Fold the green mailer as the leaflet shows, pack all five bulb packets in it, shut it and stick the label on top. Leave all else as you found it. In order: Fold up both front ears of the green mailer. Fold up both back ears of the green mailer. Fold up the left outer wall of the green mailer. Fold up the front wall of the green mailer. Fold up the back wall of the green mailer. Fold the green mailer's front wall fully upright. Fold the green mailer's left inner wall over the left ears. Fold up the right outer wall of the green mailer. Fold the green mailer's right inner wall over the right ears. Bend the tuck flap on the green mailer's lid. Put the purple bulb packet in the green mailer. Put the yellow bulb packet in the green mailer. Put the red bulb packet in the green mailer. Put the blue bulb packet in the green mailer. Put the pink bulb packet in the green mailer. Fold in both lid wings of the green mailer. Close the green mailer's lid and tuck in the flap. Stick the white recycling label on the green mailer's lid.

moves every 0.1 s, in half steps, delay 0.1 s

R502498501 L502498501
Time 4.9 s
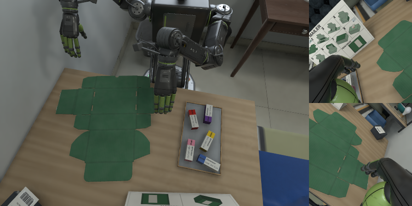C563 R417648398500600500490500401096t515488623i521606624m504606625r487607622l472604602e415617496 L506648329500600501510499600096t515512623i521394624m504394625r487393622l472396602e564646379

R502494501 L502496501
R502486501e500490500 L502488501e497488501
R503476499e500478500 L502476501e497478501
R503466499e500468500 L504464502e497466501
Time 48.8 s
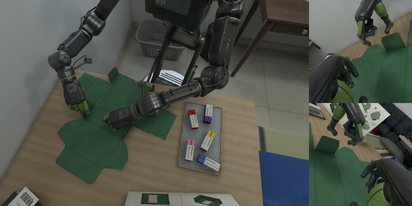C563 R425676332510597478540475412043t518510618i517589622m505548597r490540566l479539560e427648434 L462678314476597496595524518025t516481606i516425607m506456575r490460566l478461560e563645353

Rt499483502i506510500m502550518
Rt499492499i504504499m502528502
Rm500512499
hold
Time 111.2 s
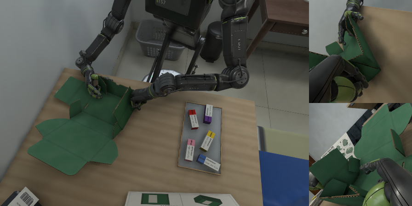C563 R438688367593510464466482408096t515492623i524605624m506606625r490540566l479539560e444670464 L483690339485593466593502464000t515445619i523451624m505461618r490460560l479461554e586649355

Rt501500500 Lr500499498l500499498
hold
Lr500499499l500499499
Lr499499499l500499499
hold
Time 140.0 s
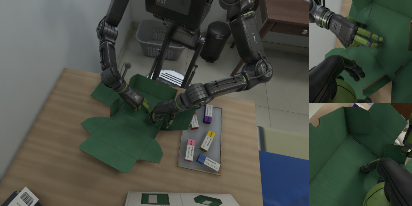C563 R480698346502600498588497453096t515488622i524604625m506607625r490540566l478539560e442656428 L509677314484585451588490453042t515482625i523425626m506425625r490460566l478461559e604639354

hold
hold
hold
Rm497501502
hold
hold
hold
R500522504
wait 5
L500502496513496502500i500499500
L500504491526494502500t500501500m500499500
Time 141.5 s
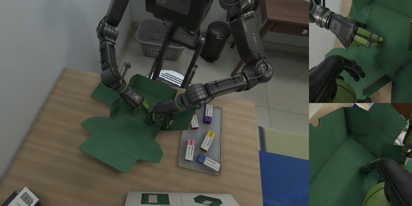C563 R480698346502600497588497453096t515488622i524604625m506606625r490540566l478539560e442656428 L509678314484586451588490453042t515482625i523425626m506425625r490460566l478461559e603639354

L498508490528496503500
L499514493521496502500
L500522496516498499500
L499526497
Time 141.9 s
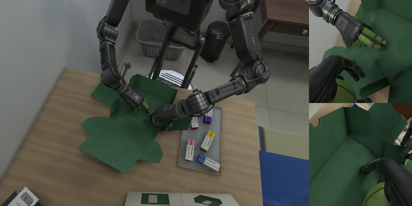C563 R480698346502600497588497453096t515488622i524604625m506606625r490540566l478539560e442656428 L508680313484593466590499456043t515482625i523424626m506424625r490460566l478461559e600639353

L498518499504500497500
Rt503503500
hold
Rm497502501 Lt500494500i500506500m500505500
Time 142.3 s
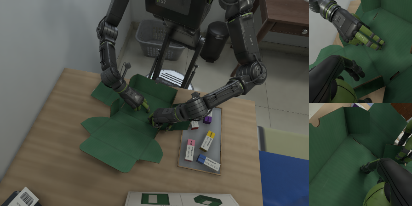C563 R480698346502600497588497453096t515489622i524604625m506607625r490540566l478539560e442656428 L508684312485594470590500456044t515483625i523424626m506424625r490460566l478461559e598640353

hold
Rt502503501 Li500506500m500505500
Lt500495500i500506500m500505500
Lt500496500i500506500m500505500
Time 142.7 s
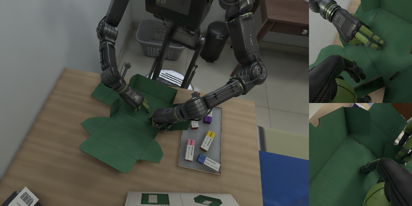C563 R480698346502600498588497453096t516489622i524604625m506607625r490540566l478539560e442656428 L508684312485594470590500456032t515477625i523430626m506429625r490460566l478461559e598640353

Lt500496500i500506500m500505500
Rm497501500 Lt500495500i500506500m500505500
Lt500495500i500506500m500505500
Lt500495500i500506500m500505500
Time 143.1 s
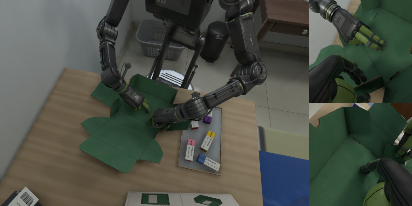C563 R480698346502600498588497453096t516489622i524604625m506606625r490540566l478539560e442656428 L508684312485594470590500456020t515472625i523438626m506435625r490460566l478461559e598640353

Lt500495500i500506500m500505500
Lt500495500i500507500m500505500
Lt500495500i500507500m500505500
Lt500495500m500505500
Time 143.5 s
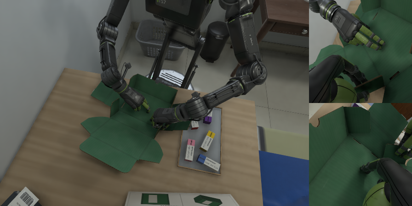C563 R480698346502600498588498453096t516489622i524604625m506607624r490540566l478539560e442656428 L508684312485594470590500456009t515467625i524444626m506441625r490460566l478461559e598640353

Rm498501502 Lt500495500m500505500
Lt500499500i500502499m500505500
Lt500494498i499506498m500502499
Lt501485494i498511496m500505496r500500498l501500498
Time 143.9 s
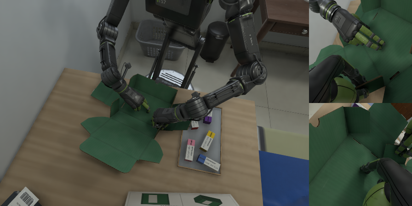C563 R480698346502600498588497453096t516489622i524604625m506606625r490540566l478539560e442656428 L508683312485594470590500456001t515464625i524448626m506447626r490460566l478461559e598640353

Lt502475489i496514494m499508494r500500497
Lt503474489i495515494m499509495l501500497
Lr500500497
Li496516493r500500497l501500498
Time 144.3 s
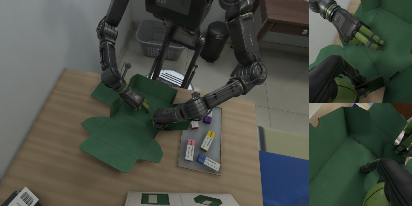C563 R480698346502600498588497453096t516489622i524604625m506606625r490540566l478539560e442656428 L508684312485594470590500456000t515461624i524449626m506448624r490460563l479461557e598640353

Ll501500498
L499498497t504475489r500500497l500500498
Rm497501501
Li502516493r500499497l500500498
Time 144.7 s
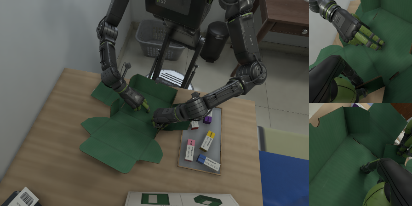C563 R480698346502600498588497453096t516489622i524604625m506606625r490540566l478539560e442656428 L508684312485594470590500456000t514461624i517449625m506449624r490460560l479461555e598641353

hold
hold
Lt500474489i495512495r499499498l500499499
L502500501500500500500t499474488m500506496
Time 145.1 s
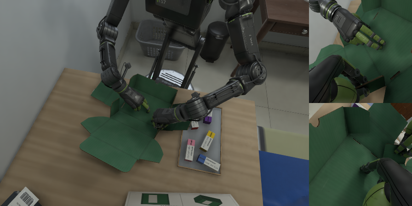C563 R480698346502600498588497453096t516489622i524604625m506606625r490540566l478539560e442656428 L508683312485594469590500456000t518462625i527451625m506449624r490459558l479461553e598640352

hold
Li494513494r500499499l500499499
hold
Li495515494m499507497r500499499l500499499
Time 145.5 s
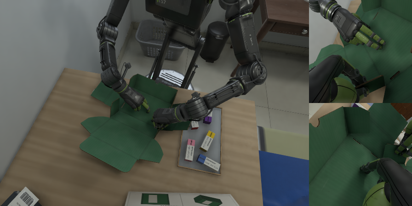C563 R480698346502600498588497453096t516489622i524604625m506606625r490540566l478539560e442656428 L508683312485594469590500456000t517461624i524449626m507448624r490458556l478460552e598640353

hold
Li499517493r500499500
L500498500t502476489i501518492m499508496
hold
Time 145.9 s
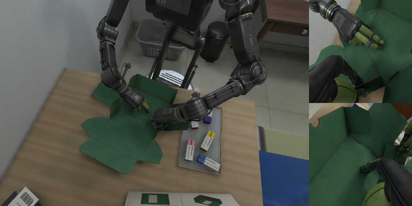C563 R480698346502600498588497453096t516489622i524604625m506607625r490540566l478539560e442656428 L508684312485594470590500456000t514461624i519449626m507448624r490457556l478459551e598641353

Li499516493
hold
hold
hold
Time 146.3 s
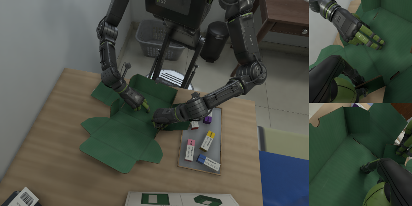C563 R480698346502600498588497453096t516489622i524604625m506606625r490540566l478539560e442656428 L508684312485594470590500456000t515461624i519449626m507448624r490457556l478459551e598641353

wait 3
Li500517492
hold
hold
Lt500475489i497514495
hold
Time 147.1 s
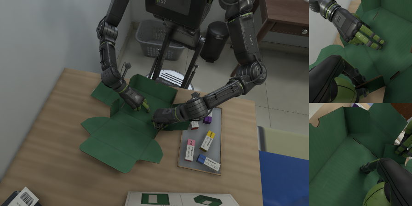C563 R480698346502600498588497453096t516489622i524604625m506606625r490540566l478539560e442656428 L508684312485594469590500456000t516461624i524449626m507448624r490457556l478459551e598641353

hold
hold
L507498517
L514498531e530492506
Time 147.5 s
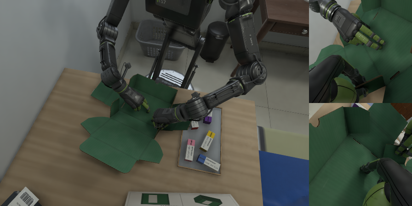C563 R480698346502600498588497453096t516489622i524604625m506607625r490540566l478539560e442656428 L508684312485594469590500456000t515461624i523449626m507448624r490457556l478459551e598641353

Rt502503500 L519502538e535494511
L519506538m499506497
L519512538
L516516535504500500500
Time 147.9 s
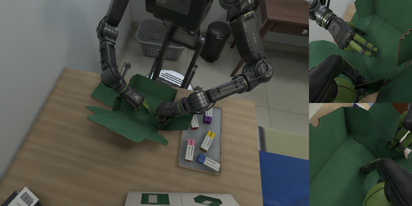C563 R480698346502600498588497453096t516489622i524604625m506607625r490540566l478539560e442656428 L512685321485594469590500456000t513461624i523449626m506448623r490457556l478459551e606640356

L514516525513500502500
L510512516521502504500t505475489m499507498
Rm497500502 L506508505529502505500
L504506502537500507500
